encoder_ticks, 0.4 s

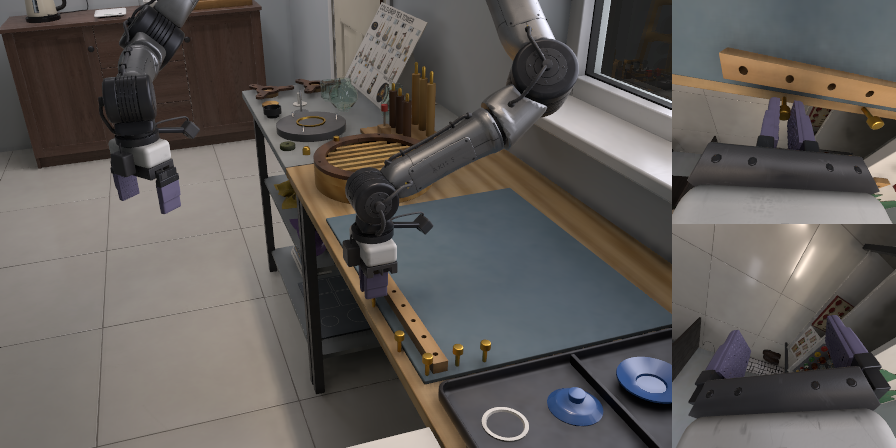R joints 45 14 -59 71 44 -89 45, 558 -86 198, 0 0 -100, 0 100 0, 94. L joints 24 39 -63 84 43 -66 3, 406 270 47, 0 0 -100, 64 77 0, 14. Torso joints 549. Base. Camera 1213 772 669, -72 -51 -46, -56 83 -4
2561,2209,1377,2860,2550,1033,2561,94,2322,2493,1333,3000,2541,1293,2080,14,549,0,0,2048

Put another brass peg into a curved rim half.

2561,2210,1377,2860,2550,1032,2561,94,2274,2582,1332,3188,2513,1248,2139,0,549,0,0,2048
